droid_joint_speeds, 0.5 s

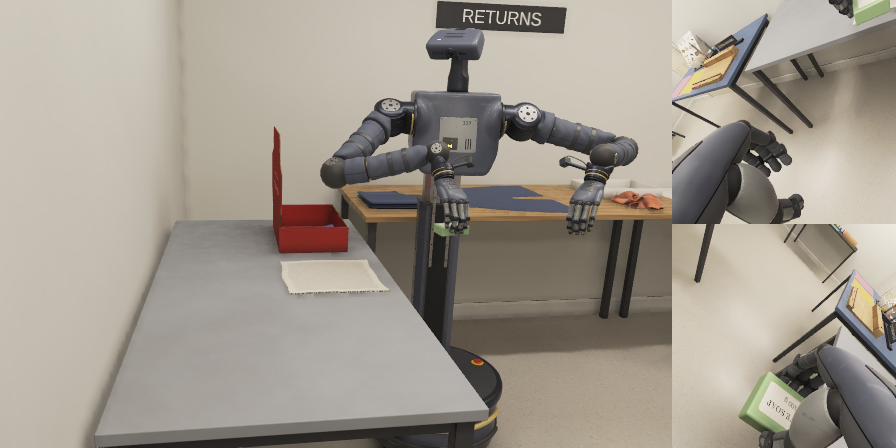R joints 55 35 -68 126 35 -87 58, 459 -55 163, 0 0 -100, 94 34 0, 50, tips 15 9 125, 20 74 125, 4 74 125, -12 74 122, -26 70 110. L joints 35 74 -40 118 78 -56 -3, 470 285 172, 0 0 -100, -76 64 0, 34, tips 15 -22 124, 21 -71 125, 4 -72 125, -12 -72 122, -28 -73 109. Torso joints 732. Base. Camera 2096 -403 586, -97 1 -25, 0 100 3

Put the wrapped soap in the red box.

[0.00, 0.01, 0.00, 0.00, 0.00, 0.00, 0.00, 0.64, 0.000, 0.000, 0.000, 0.000, 0.000, 0.000, 0.000, 0.000, 0.000, 0.000, 0.000, 0.000, 0.000, 0.000, 0.000, 0.01, -0.01, 0.00, 0.00, -0.01, -0.01, 0.00, 0.64, 0.000, 0.000, 0.000, 0.000, 0.000, 0.000, 0.000, 0.000, 0.000, 0.000, 0.000, 0.000, 0.000, 0.000, 0.000, 0.000, 0.003, 0.000, -0.267]
